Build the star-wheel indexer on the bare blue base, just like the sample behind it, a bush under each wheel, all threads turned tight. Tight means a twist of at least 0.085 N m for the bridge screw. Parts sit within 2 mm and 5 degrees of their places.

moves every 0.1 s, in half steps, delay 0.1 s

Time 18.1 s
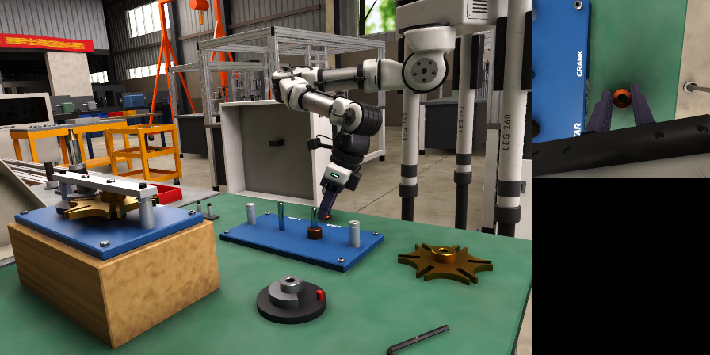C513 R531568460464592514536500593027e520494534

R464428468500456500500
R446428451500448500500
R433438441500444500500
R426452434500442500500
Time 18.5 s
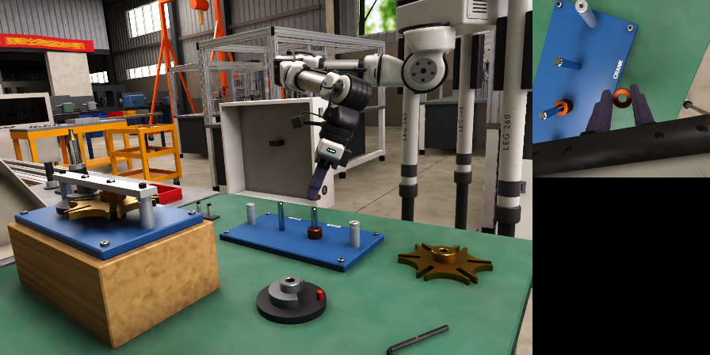C513 R521554451462592501502500600026e521483536

R421464431499442502500e502478497
R431480437499450502500
R451500455499462502500
R471510475499476502500
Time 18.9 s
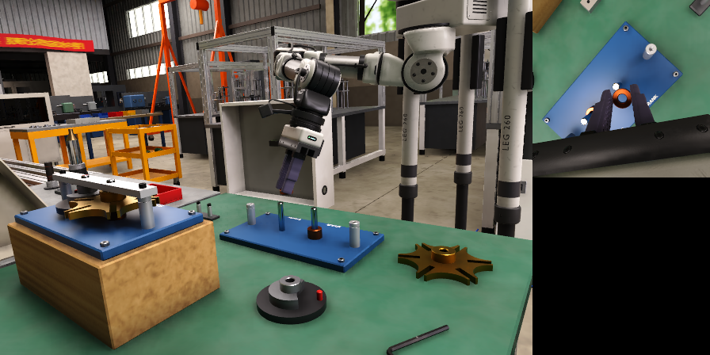C513 R507550438464592488467500594026e521481535

R488508490
R497502498500498500500
hold
hold
R502506501
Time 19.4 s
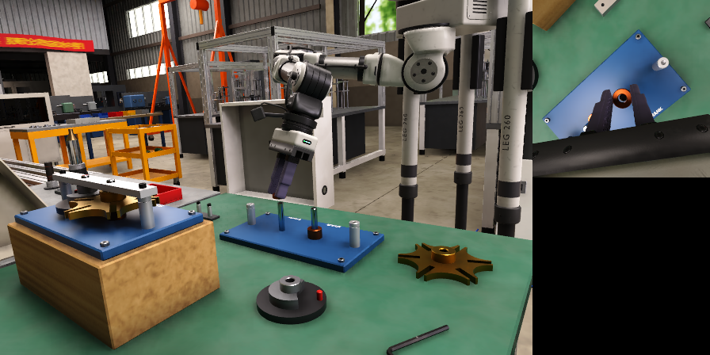C513 R505551437464592486462500593026e521482534

R503514502
R503518499
R501518498
R500526500
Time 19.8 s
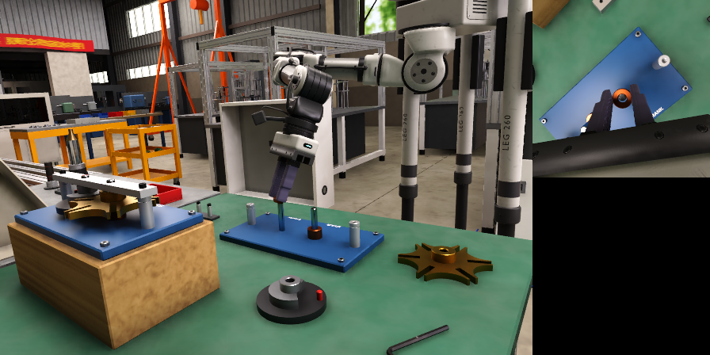C513 R506553437464592486462500593026e520484534

R500536500
R500548500
R499554502
R500546500
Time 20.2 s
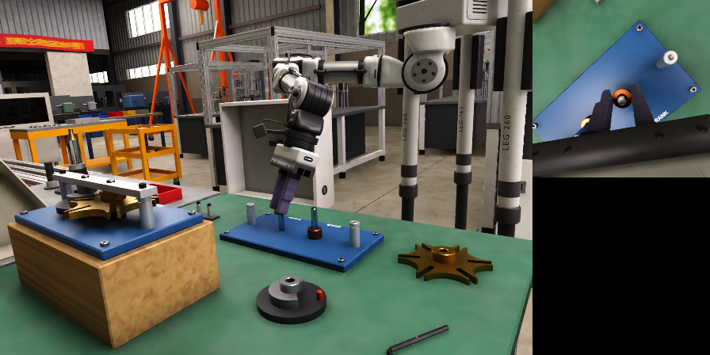C513 R506562437464592486462500593026e520490533

R500532500
R502520501
R500512500e496500500
R500506500
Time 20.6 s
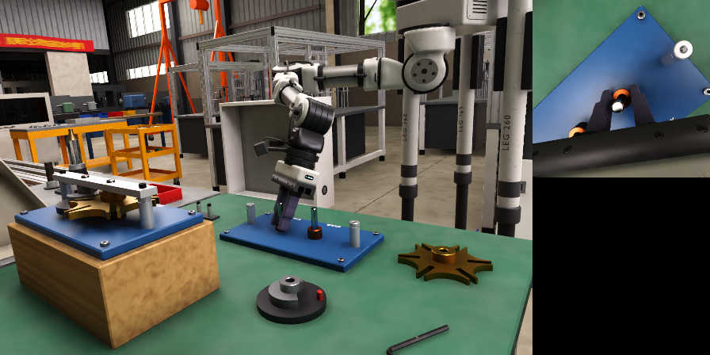C513 R506568437464592486462500593026e520492533

hold
hold
R500502500
R500500500500500500520
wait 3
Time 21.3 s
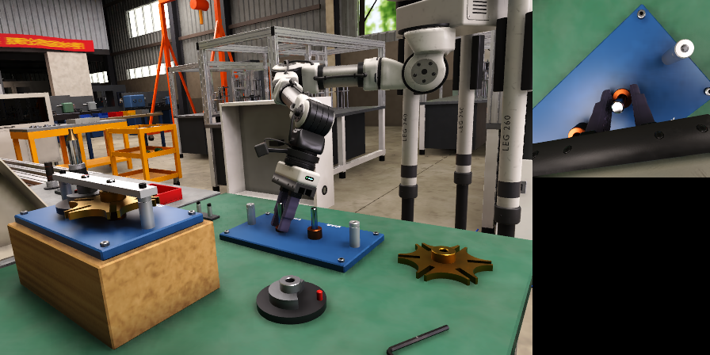C513 R506568437464592485462500593026e520492533

hold
hold
R500496500
R500476500
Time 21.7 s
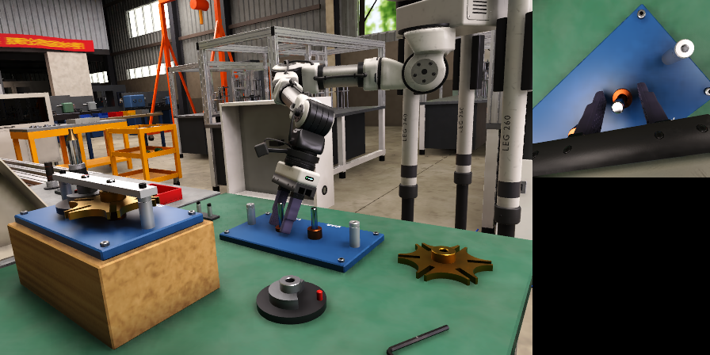C513 R506568437464592485462500593046e520492533

R499450497500498500500
R500424488500492500500
R501414472500484500500
R502430440499472502500
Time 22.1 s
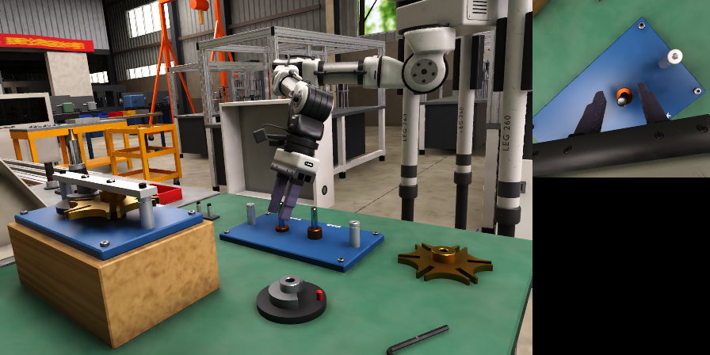C513 R506556435464592484459500591046e520484533

R501454408499464502500e485480438
R502474392499460502500e481494424
R502482388498458503500e484498424
R504490389496458502500
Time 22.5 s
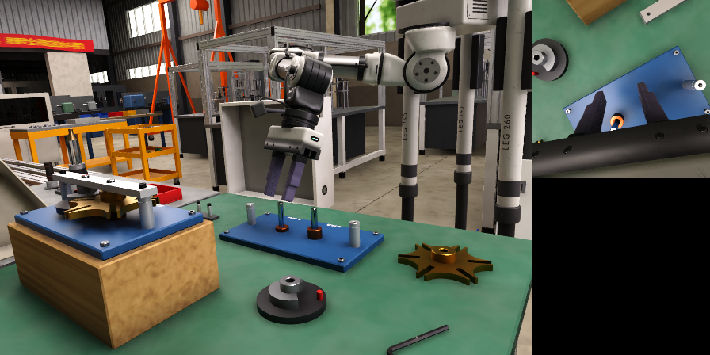C513 R506547416469592475437500577046e517482519

R502494388496458502500
R504500389496460502500
R504504389496460502500
R503512391496458502500e501524416
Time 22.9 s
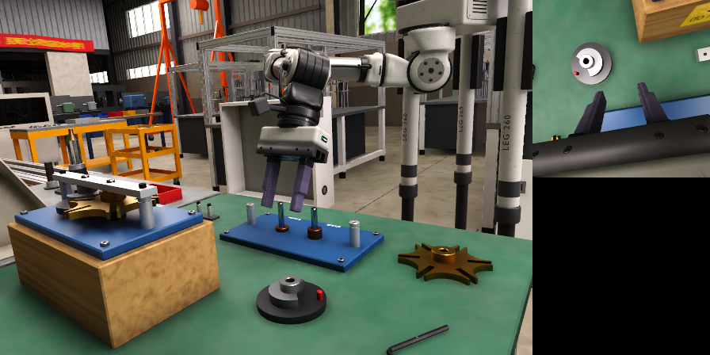C513 R507546393477591465417500555046e515486502

R504520396496460502500e505524421
R502526421496468502500
R502528452497478501500
R499520478499488502500
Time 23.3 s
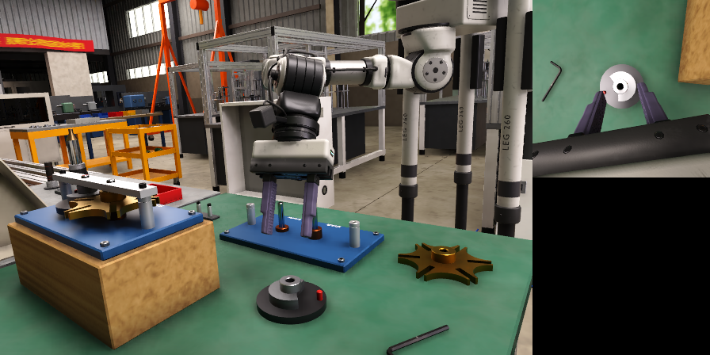C513 R508550374486590458405500532046e516491488

hold
R500502500
hold
hold
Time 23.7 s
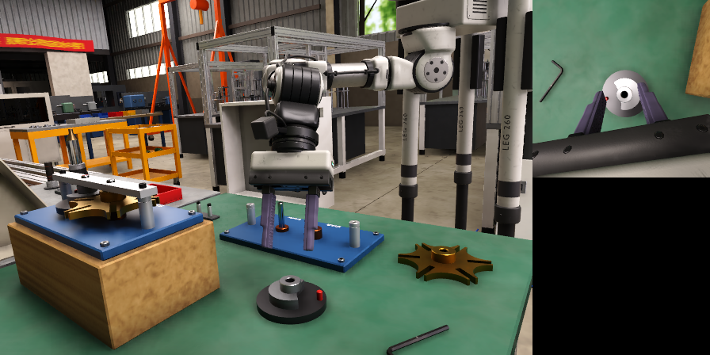C513 R508552372487589457404499528046e516492488

hold
R500520500
R502540501
R502552501
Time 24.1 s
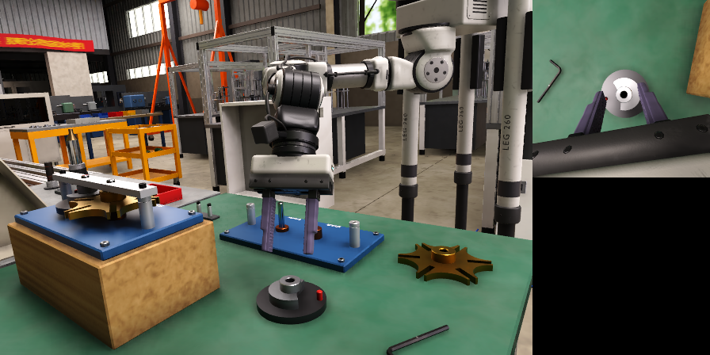C513 R508556372487589457404499529046e516494488

R499550502
R499542502
R500532500e501510498
R500518500
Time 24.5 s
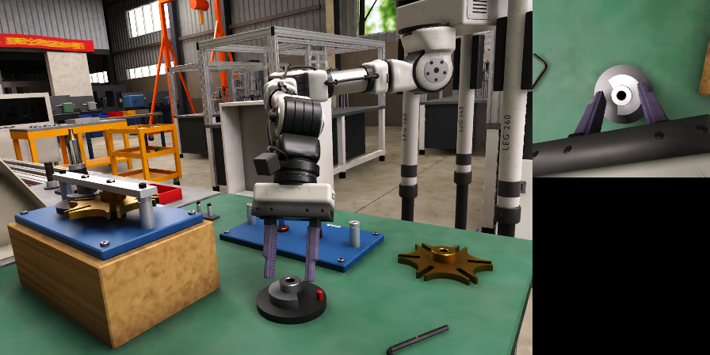C513 R508565372487589457404500528046e517499487

hold
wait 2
R500500500500500500460
R500500500500500500460
R500500500500500500460
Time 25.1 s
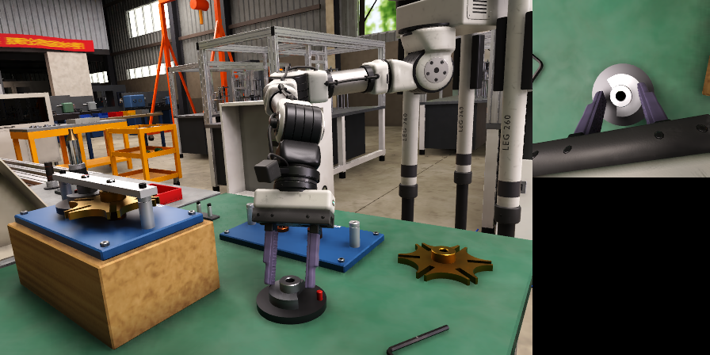C513 R508566373487589457404499529046e517499487

hold
R500500500500500500469
hold
R500498500500502500500
R500486500500508500500
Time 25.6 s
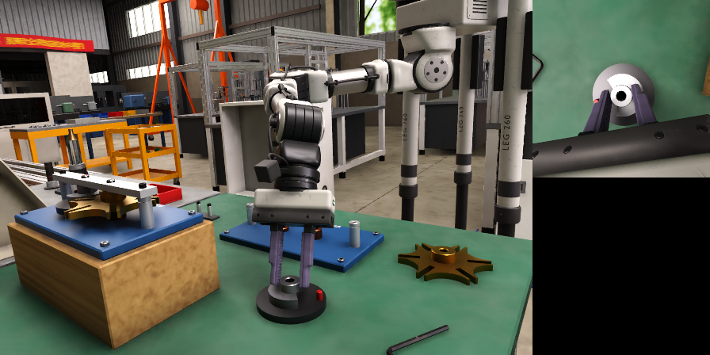C513 R508566373487589457404500529030e517499487

R499472502500520500500
R496458507498536499500
R495454516497550501500
R495454523497556501500
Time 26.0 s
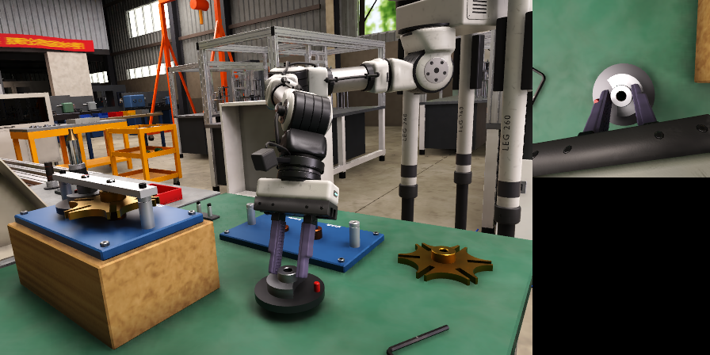C513 R507560374477590462414500551030e517495486

R495458527500558500500e502468494
R494464532500558500500e503466492
R496468536499558502500e503474492
R497472538499558502500e503482492
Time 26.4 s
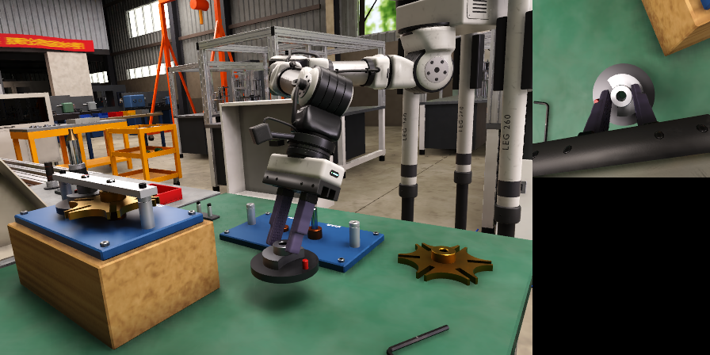C513 R506554381463589475443500582030e517489485

R497474538498558499500e503484492
R498476541498558499500e503486492
R497478543500558500500e504486490
R498478541500558500500e504488490
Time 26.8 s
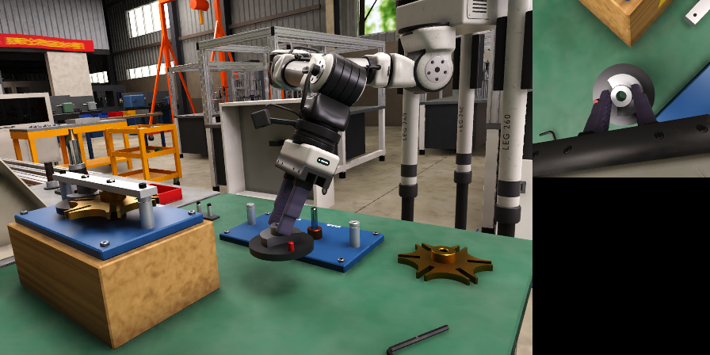C513 R505549389456590492482500598030e518486483

R499480542500558500500e504492486
R501480543500558500500e503492492
R500482545499558502500e502498494
R500482545500558500500e502498494
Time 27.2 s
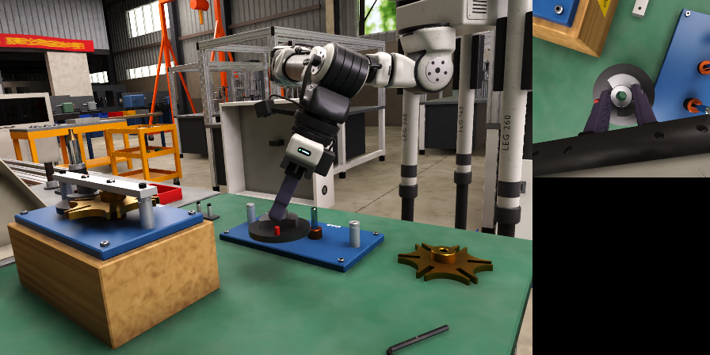C513 R505546398457590510524500597030e518485482

R501486543500558500500e503484495
R501484543500558500500e505466496
R503484544502558501500e508452495
R503484544502558501500e509448496
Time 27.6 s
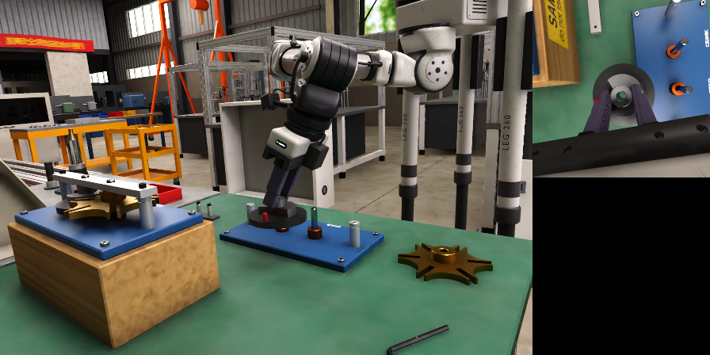C513 R505544408465590528562500578030e519480481

R504486543500558500500e508456503
R504488543500558500500e503476507
R504488543500558500500e502478511
R504488543500558500500e503472514
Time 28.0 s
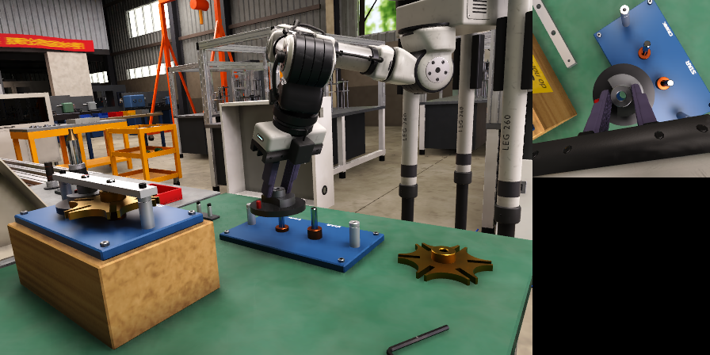C513 R505543417480589540589500545030e520474482

R503488540500558500500e501480517
R504490538500558500500e496494521
R504492538500558500500e494502529
R504492538500558500500e494500532
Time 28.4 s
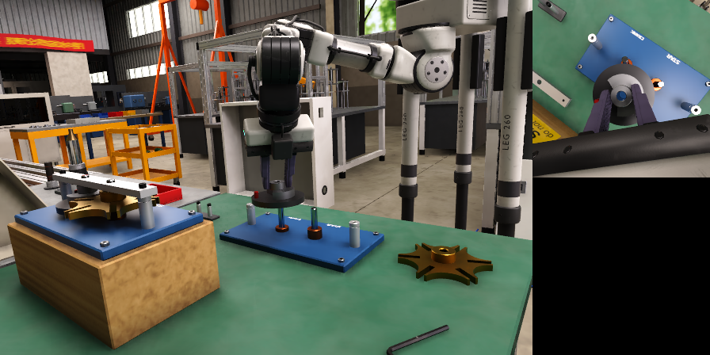C513 R506542425498590544600500504030e519472487

R506494539502558501500e494502536
R504496538502558501500e494502539
R504498538500558500500e494502543
R504502535500558500500e496502545
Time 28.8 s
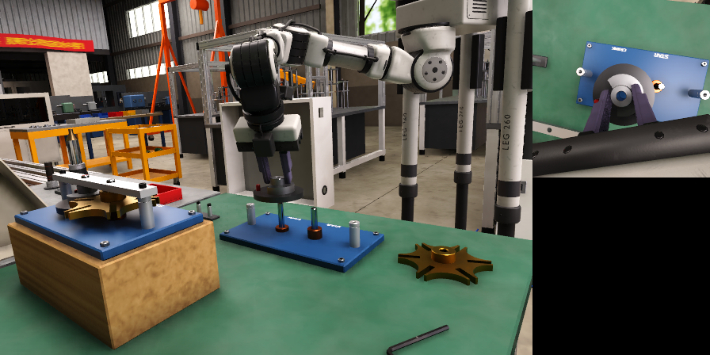C513 R507542433516590541593500462030e518473496

R504506531500556500500e497502546
R503508521501544498500e498508534
R501508513501530498500e498508522
R501502503500516500500e499504509
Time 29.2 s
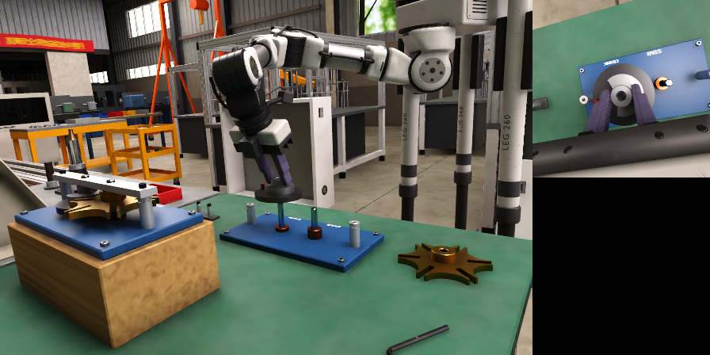C513 R508544438529589534575500434030e517474503

hold
R500494500
hold
hold
hold
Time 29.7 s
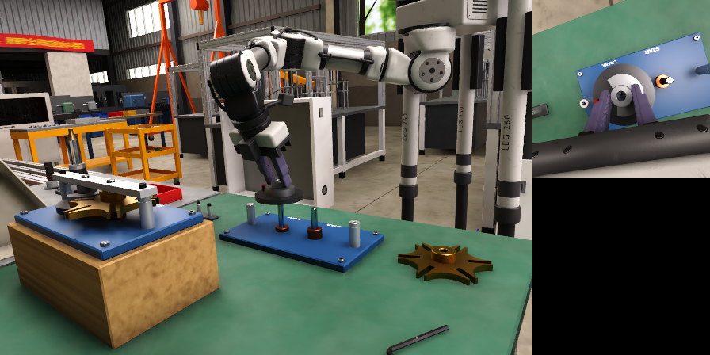C513 R508545438530590533574500432030e517474504

R502494501
hold
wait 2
R500498500500498496500
R502504501502498494500
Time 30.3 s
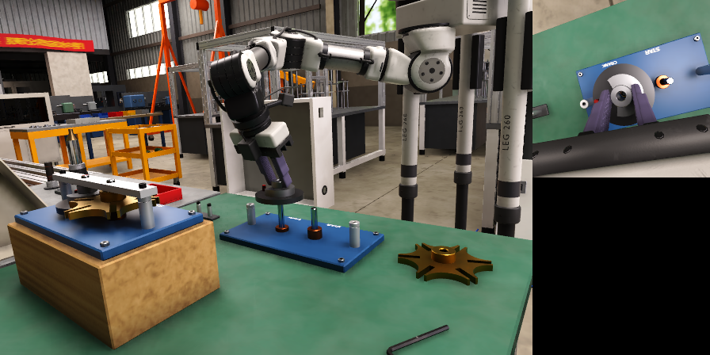C513 R508545438530589533574500433030e517475504

R500510500
R501512498
R500520500e498510499
R500530500e498514496
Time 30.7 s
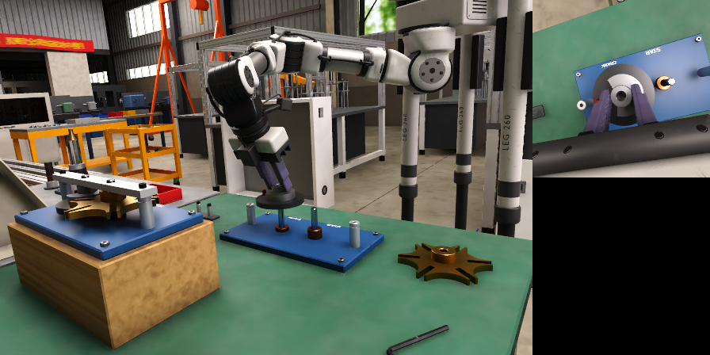C513 R508548438532589534574499433030e516477503

R499536502e498516496
R500536500e498518496
R500528500e498516496
R500522500e498516499
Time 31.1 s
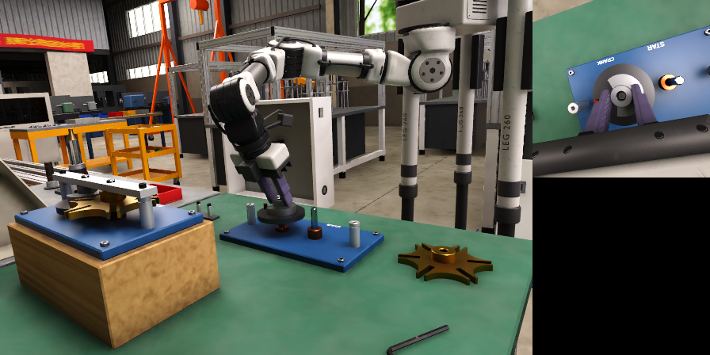C513 R508556438532589534574499433030e516481502

R500514500e499508497
R500510500e499506497
hold
hold
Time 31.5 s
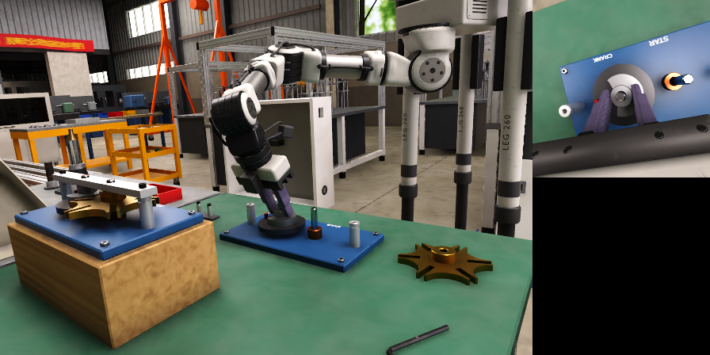C513 R508560438532589534574499433030e515483502

hold
R500502500498500499518
hold
R500502500500500500500
hold
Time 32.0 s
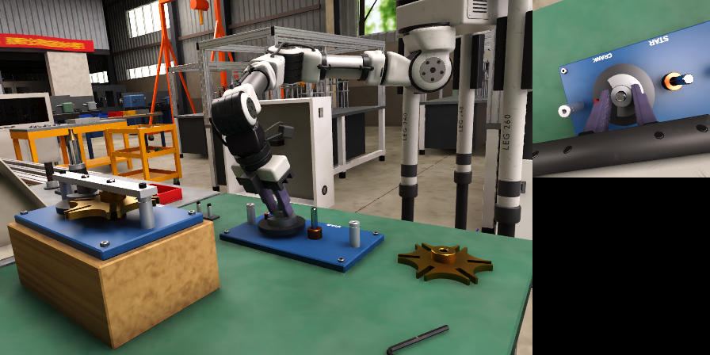C513 R508560438532589533574498433030e515483502

hold
hold
hold
hold
R500488500500498500506
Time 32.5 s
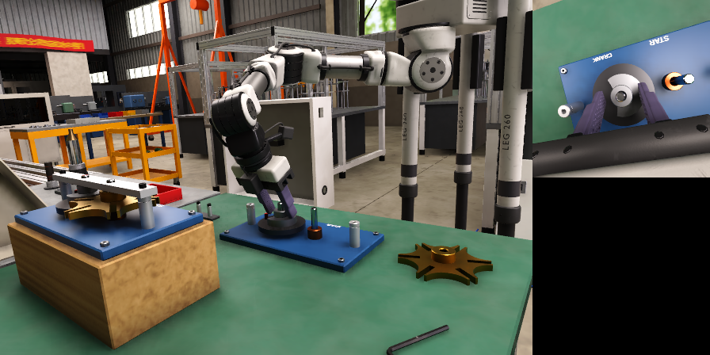C513 R508560438532589533574499433048e515483502

R500466500500492500500
R508454495500476500500e505466492
R522456488500454500500e507464478
R533466481500438500500e506472471
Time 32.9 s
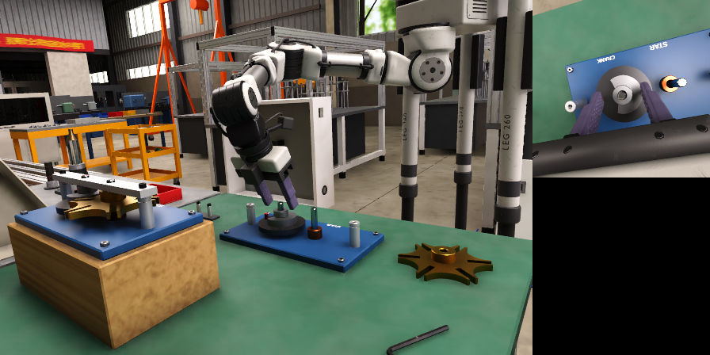C513 R509554438528589537582498443054e516478500

R541474476499430502500e506476471
R543482473499430502500e507478467
R544486471500430500500e508480465
R544490468500430500500e508484465
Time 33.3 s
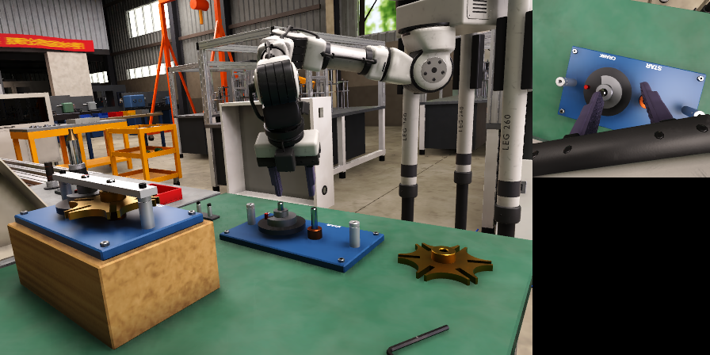C513 R517549433506589545599499489054e518473493

R545492467499430502500e509486468
R546494465497432501500e509488468
R548496464498432499500e509488470
R547496466500430500500e509488470
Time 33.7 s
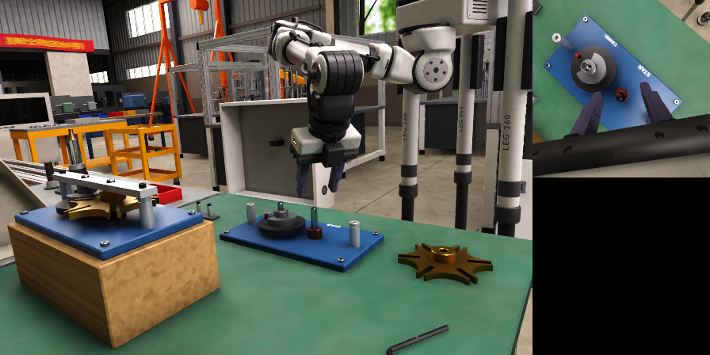C513 R527547426483590541592499539054e520470487

R547498463500430500500e508492472
R548498462498430499500e509492475
R550500463498432499500e509494475
R550502463498432499500e509496475
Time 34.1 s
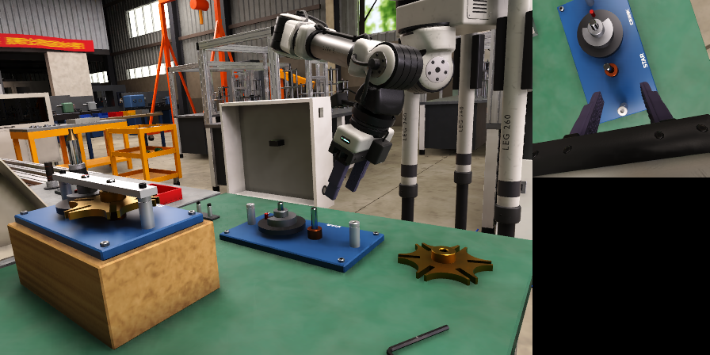C513 R537547418466590527561499579054e521469481

R550502463498432499500e508494479
R551504461499430497500e507498481
R551504461501430498500e506498483
R553506460500430500500e506500483
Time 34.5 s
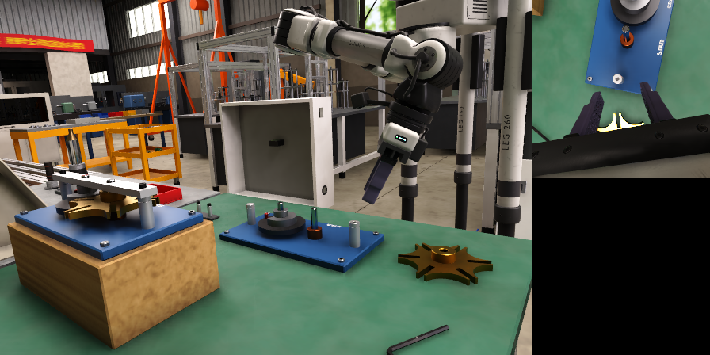C513 R548547410458591507515499599054e523468477

R555508461498430499500e503504488
R555510461499432497500e502504489
R555512461499432497500e502506489
R554514463501430498500e501510491
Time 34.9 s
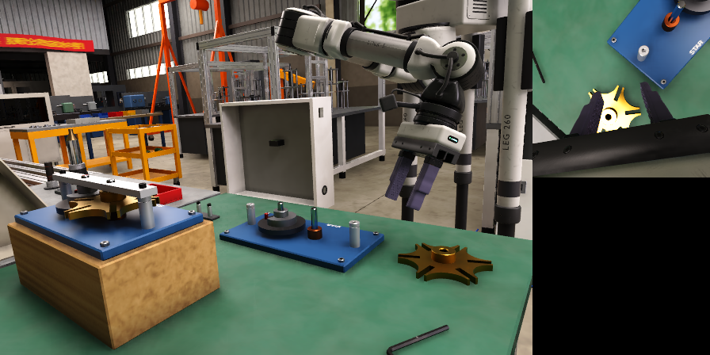C513 R559549402461591486465499594054e524469474

R555520466501430498500e501512491
R546522472498440499500
R531524481498454499500
R515518491500472500500
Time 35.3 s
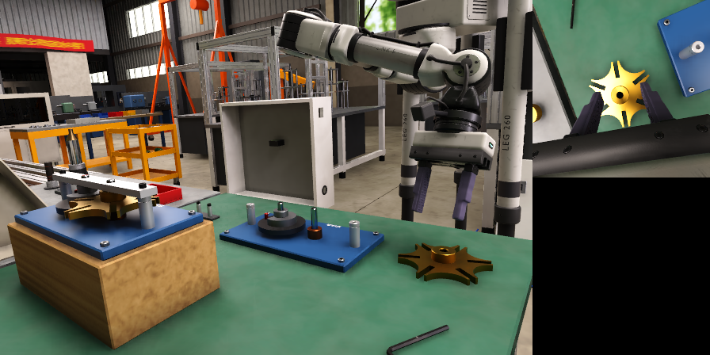C513 R570553395472591470426500568054e523472472

R505508496500488500500
hold
hold
R500500500
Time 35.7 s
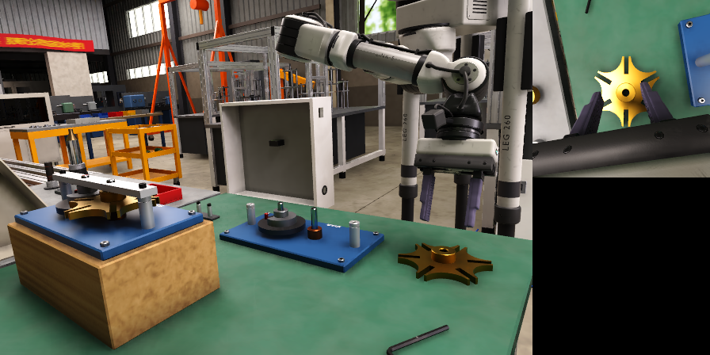C513 R571555395475591468421500561054e523472473

hold
hold
R498502499
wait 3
R499522502
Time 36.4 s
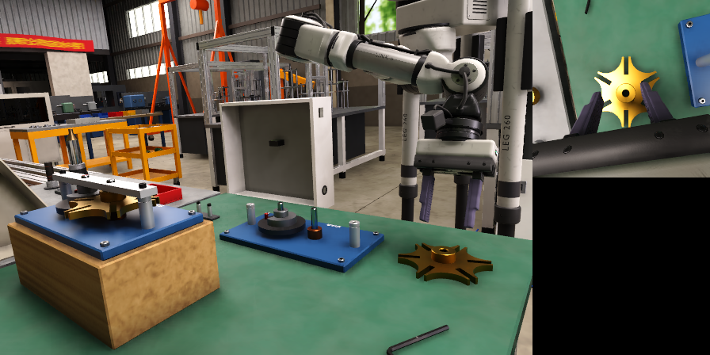C513 R571555394475591468421500561054e523472473

R498544503
R498554503
R498552503
R501544503
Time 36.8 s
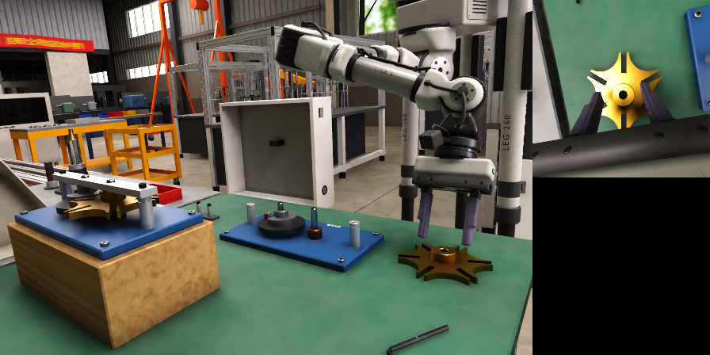C513 R570565395475591468421500561054e522479471

R500532500
R500516500
hold
hold
